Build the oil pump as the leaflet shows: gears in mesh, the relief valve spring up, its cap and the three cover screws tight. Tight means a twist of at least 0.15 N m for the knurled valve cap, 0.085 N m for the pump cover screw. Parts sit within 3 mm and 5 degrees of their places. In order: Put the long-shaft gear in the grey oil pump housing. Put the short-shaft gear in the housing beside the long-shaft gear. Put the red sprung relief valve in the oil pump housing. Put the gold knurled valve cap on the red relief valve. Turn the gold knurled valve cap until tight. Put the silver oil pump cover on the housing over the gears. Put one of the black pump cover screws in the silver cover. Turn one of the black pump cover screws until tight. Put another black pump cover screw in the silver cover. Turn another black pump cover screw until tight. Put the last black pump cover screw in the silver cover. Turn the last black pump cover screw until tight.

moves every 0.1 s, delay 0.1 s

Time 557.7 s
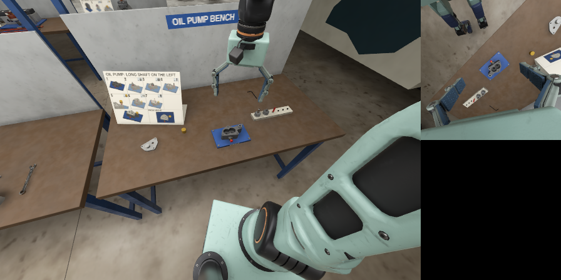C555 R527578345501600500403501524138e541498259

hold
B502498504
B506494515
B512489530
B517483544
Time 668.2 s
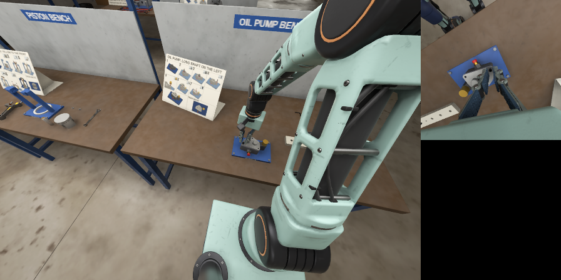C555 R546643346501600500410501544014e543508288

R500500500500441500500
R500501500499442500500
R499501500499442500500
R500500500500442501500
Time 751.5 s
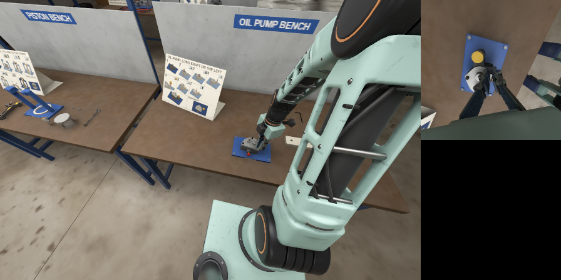C555 R565647338501600499521499402008e547508287

R500500500501555500500
R500500501500557500500
R500500501500557500500e482502505
R500500501500558499500
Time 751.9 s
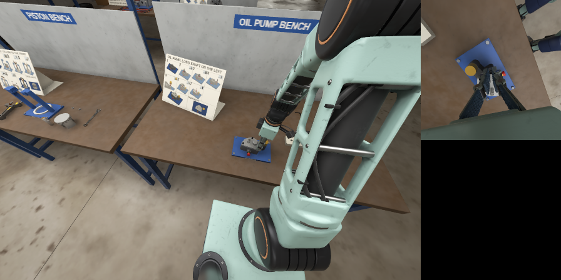C555 R565647338500600499443500418008e543508288

R500500501500558499500
R500500501501557500500
R500500501501558500500
R500500502500558499500
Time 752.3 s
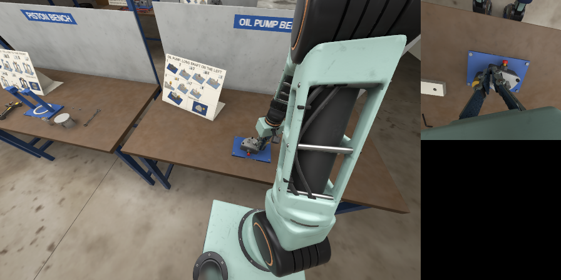C555 R564647338500600500400500492008e535509290

R500500502500557499500
R501500501501557499500e479506505
R501500501501558499500
R501500501501558499500
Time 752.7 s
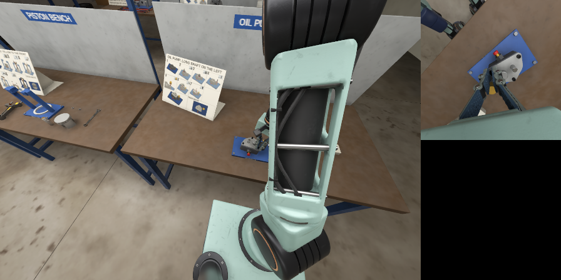C555 R564647338500600499423501563008e528512292

R501500501501558499500
R501500501501557499500e477511506
R501500501500558499500
R501500500500558499500
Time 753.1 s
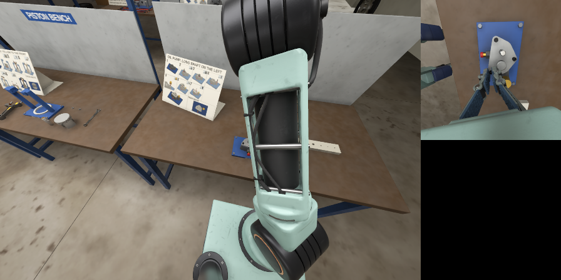C555 R564647338500600500511500599008e519515295

R501500500501558499500
R501500500501558499500e474517507
R501500500500557499500
R501500500500557499500
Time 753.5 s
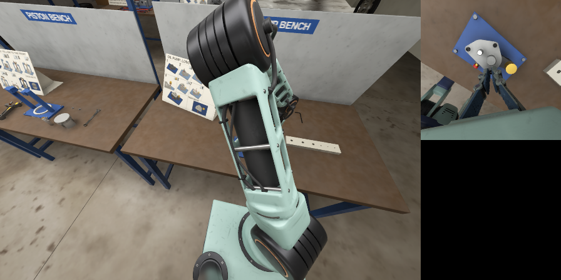C555 R564647338500600500583500555008e509521298

R501500500500551500500
R501500500500538500500
R501499500500523499500e488510502
R500499500500509499500
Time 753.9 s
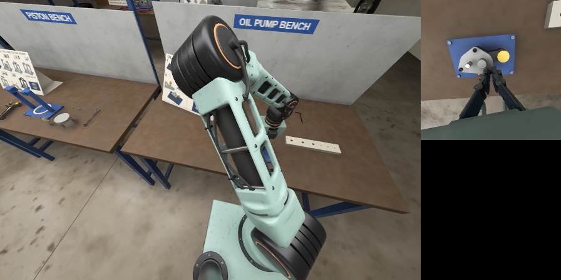C555 R564647338500600500600500490008e501528301

hold
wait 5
R501498500
hold
hold
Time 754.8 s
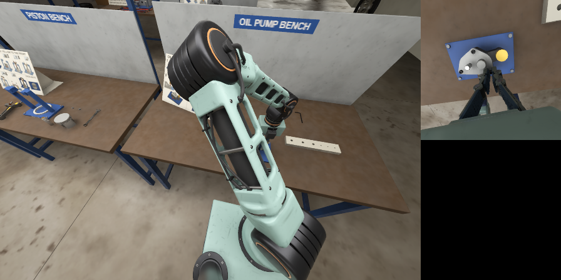C555 R564647338501600500599499487008e499530301

R501498500500500500514
R501498500500500500506
hold
R499501499
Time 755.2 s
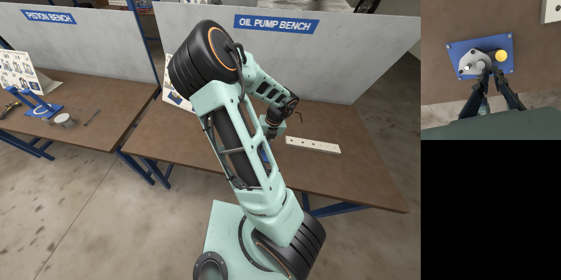C555 R565646338501600500599499487014e500529301

R499498499500496500500
R500492499500487500500
R500491499500473500500
R500494499500456500500
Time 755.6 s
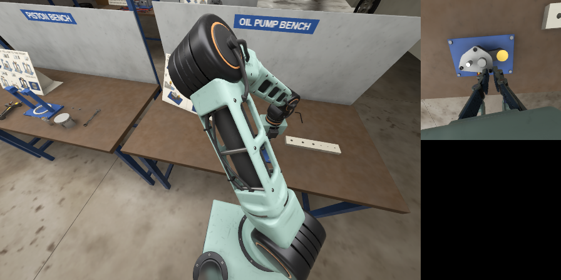C555 R565644338501600500600499501014e500527300

R500497499499445500500
R500498500499442500500e521483493
R500499501499442500500
R500500500500442500500
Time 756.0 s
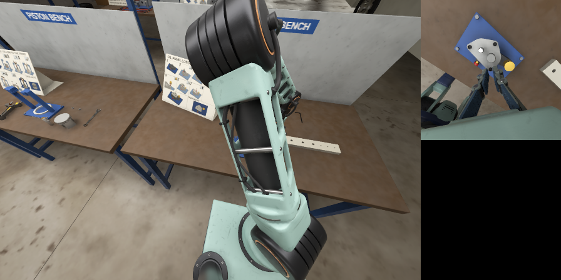C555 R564643338501600500568500573014e509520295

R500500500500441500500
R500500500499442500500
R500500501499442500500e521491494
R500500500500442501500
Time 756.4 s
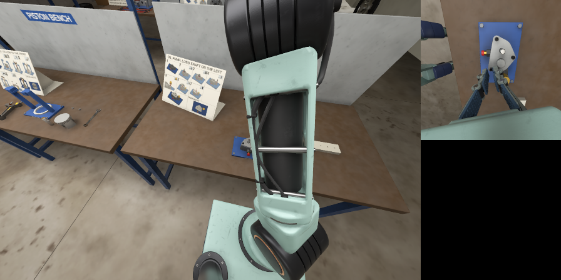C555 R564643338501600499497501600014e519513292

R500500499500442501500
R501500500500443500500
R500500500499442500500e515496496
R500500500499442500500
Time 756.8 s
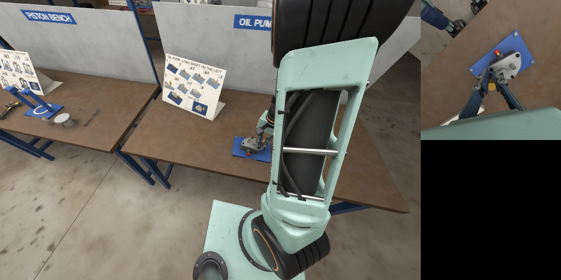C555 R565643338501600500415501552014e529509289

R499500500499442500500
R500500500500442500500
R500500500500442501500
R500500500499442501500e512497497
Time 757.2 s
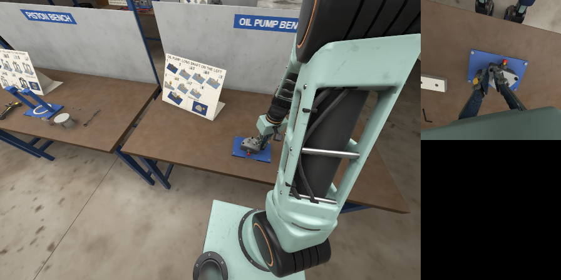C555 R565643338501600500406501466014e535508287

R500500500499442500500
R500500500500442500500
R501500500500443500500
R500500500500442500500
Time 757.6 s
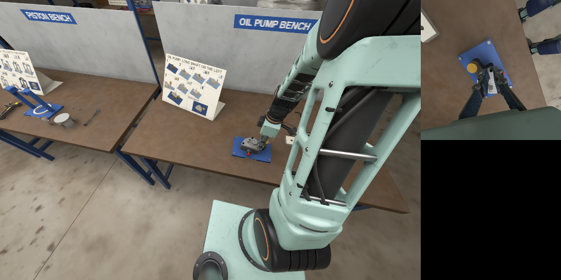C555 R565643338501600500466500406014e541507285

R499503501500450501500
R500509501500464501500
R500510501500478500500
R499506500500488500500
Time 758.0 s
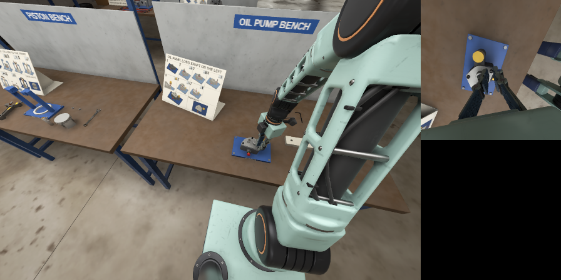C555 R565646338501600500531500405014e547507286

R499502500500495500486
hold
hold
hold
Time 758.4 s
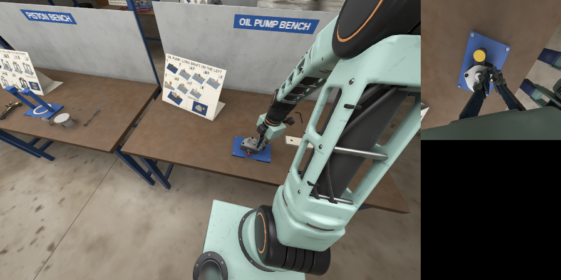C555 R565647338501600500538499407008e547508287

hold
hold
R500500501500506500500e495500501
R500500501500516500500
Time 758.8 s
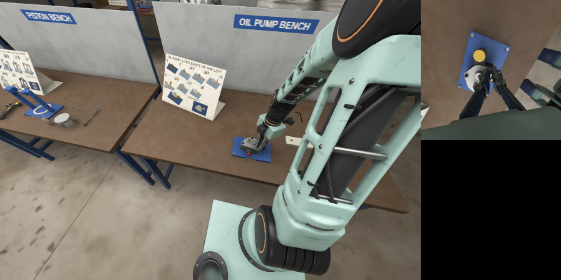C555 R565647338501600500536499407008e547508287

R500500501500530500500
R500500501501546499500
R500500501501556499500
R500500501500559500500
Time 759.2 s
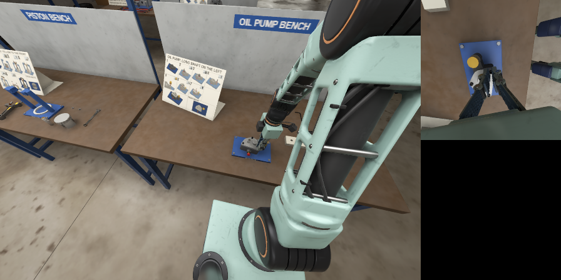C555 R565647338501600500484500401008e544508288

R500500501500558500500e483502505
R500500501501558499500
R500500501501559499500
R500500502500559500500
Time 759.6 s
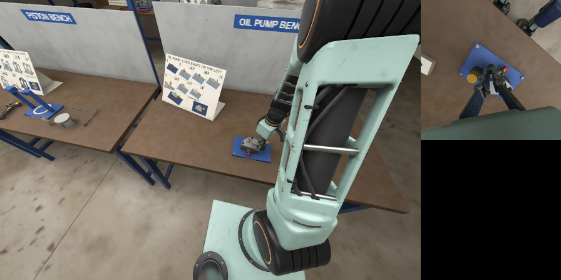C555 R565647338501600500414501450008e537509289

R500500502500559500500
R500500502501558499500e480505505
R501500502501558499500
R501500502501558499500
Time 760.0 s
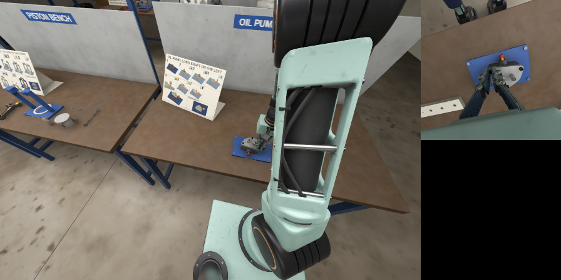C555 R564647338500600499406501535008e530511292

R501500502501559499500e478508506
R501500502501558499500
R501500501501559499500
R502500501501559499500e476512506
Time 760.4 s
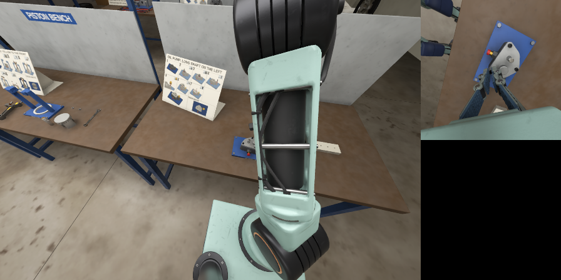C555 R564647338500600499467501594008e522514294

R502500501501559499500
R502500501500558499500
R502500501500558499500
R501500501500558499500e473519508
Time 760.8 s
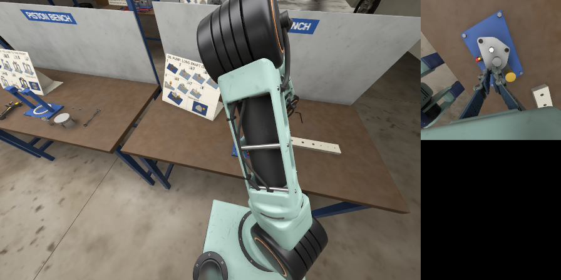C555 R564647338500600499551501586008e512519297

R501500500501559499500
R501500500500559499500
R501500500500551499500
R501500500500538499500e483516505
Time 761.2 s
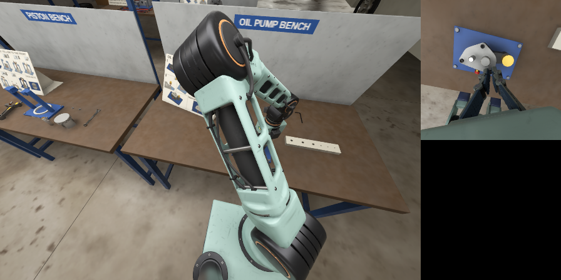C555 R564647338500600500599500515008e502527300

R501500500500523499500
hold
R501500500500502500500
hold
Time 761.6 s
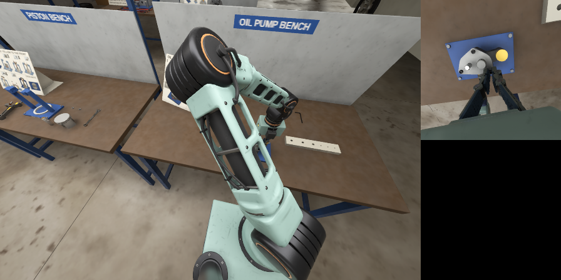C555 R564647338500600500599499486008e498532302

hold
R501500500500500500514
R501500500500500500506
hold
hold
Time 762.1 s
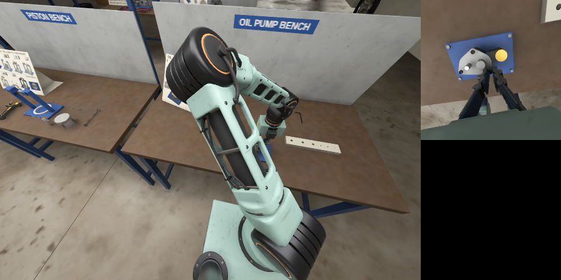C555 R565647338500600500599500486014e498532302

R499497499500495500500
R500492499500487500500
R500490499500473500500
R500493500500456500500
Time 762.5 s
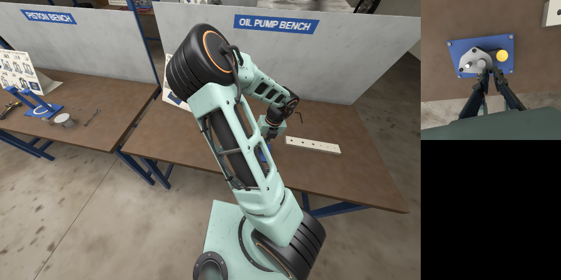C555 R565645338501600500600499495014e499530301

R500497500499445500500e518481491
R500499500499443500500
R500500500500441500500
R500500499500442500500
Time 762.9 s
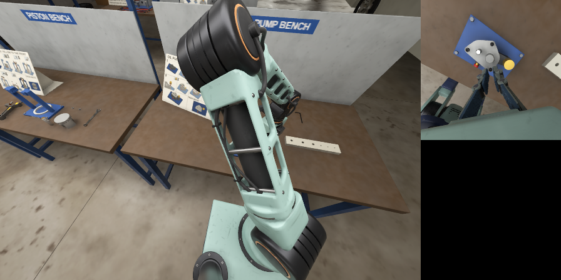C555 R564643338501600499576500565014e507521296

R500499500499442500500e522486492
R500499500499441500500
R500500500500442500500
R500500500500442501500e521490494
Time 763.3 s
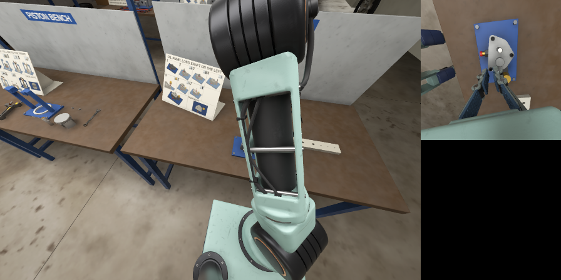C555 R565643338501600499497501600014e517514292

R500500500499442500500
R500500500499442500500
R500500500500443500500
R500500500500442501500
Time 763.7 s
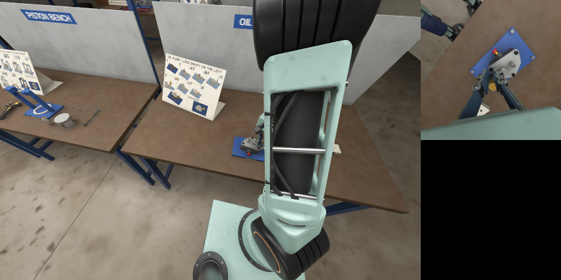C555 R565643338501600499421501561014e526510290

R500500500499441500500
R500500500499443500500e513497497
R500500500500442500500
R500500500500443501500
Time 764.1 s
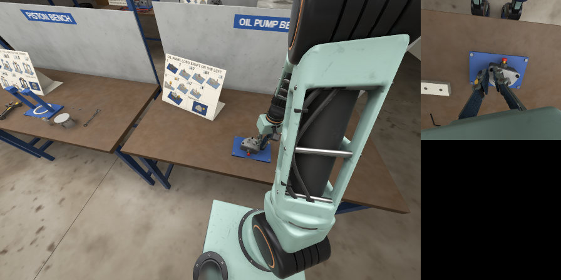C555 R565643338501600499403501477014e534508288

R500500500499441500500
R500500500499441500500
R500500500500441500500e511498497
R500500500500443501500
